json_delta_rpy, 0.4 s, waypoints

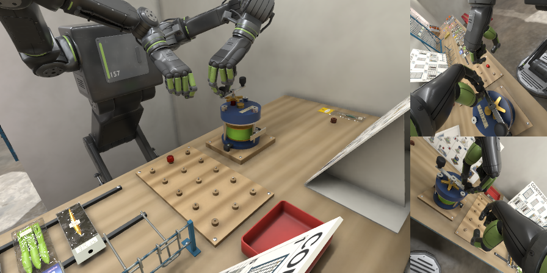R 384 22 173, 0 0 -100, 100 9 0, 13, tips 18 27 106, 18 67 108, 6 43 74, -10 40 66, -22 39 60. L 462 112 193, -5 3 -100, 10 100 2, 12, tips 15 -34 123, 24 -61 125, 6 -61 125, -10 -43 56, -22 -42 50. Base. Camera 919 -343 408, -67 55 -49, 66 75 -7

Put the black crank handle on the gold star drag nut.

{"right": {"position": {"x": 0.0, "y": -0.1, "z": 0.0}, "thumb": {"thumb_x": -0.1, "thumb_y": -0.8, "thumb_z": 0.1}, "index": {"index_x": -0.3, "index_y": 0.6, "index_z": 0.0}, "middle": {"middle_x": 0.0, "middle_y": 0.3, "middle_z": -0.4}, "ring": {"ring_x": 0.0, "ring_y": -0.1, "ring_z": -0.4}, "little": {"little_x": 0.4, "little_y": 0.1, "little_z": -0.7}}, "left": {"position": {"x": 0.1, "y": -0.2, "z": -9.1}, "grip": 0.00, "thumb": {"thumb_x": 2.8, "thumb_y": -20.0, "thumb_z": -7.7}, "index": {"index_x": -2.5, "index_y": 14.0, "index_z": -5.1}, "middle": {"middle_x": 0.0, "middle_y": 8.8, "middle_z": -4.8}, "ring": {"ring_x": -0.1, "ring_y": -0.2, "ring_z": -0.1}, "little": {"little_x": 0.4, "little_y": 0.0, "little_z": -0.1}}}
